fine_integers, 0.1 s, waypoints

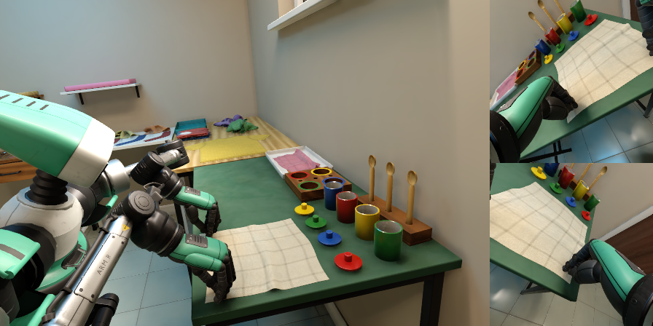R 492 -165 795, 4 0 -100, 100 1 4, 0, tips 14 49 121, 25 44 124, 4 51 126, -13 47 121, -27 49 109. L 482 29 797, 3 0 -100, -100 0 -3, 0, tips 12 -54 119, 19 -48 125, 3 -52 127, -13 -47 121, -28 -49 109. Base. Camera 520 -627 1189, 11 94 -31, 98 -15 -11
49234,-16520,79547,21932,22143,451,0,1410,4906,12125,2451,4402,12356,411,5118,12578,-1277,4687,12119,-2722,4854,10877,48202,2922,79658,-22085,22057,-385,0,1201,-5368,11948,1880,-4789,12464,254,-5159,12677,-1282,-4661,12113,-2755,-4894,10883,0,0,0

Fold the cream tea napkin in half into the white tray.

49575,-16564,80401,21943,22172,425,0,1610,4606,12125,2151,4802,12356,411,5318,12378,-1277,5487,12219,-2822,5554,10977,48503,3072,80414,-22091,22064,-417,0,1601,-4668,12148,1980,-4889,12364,354,-5259,12477,-1282,-5461,12213,-2855,-5494,10983,-16,5,1
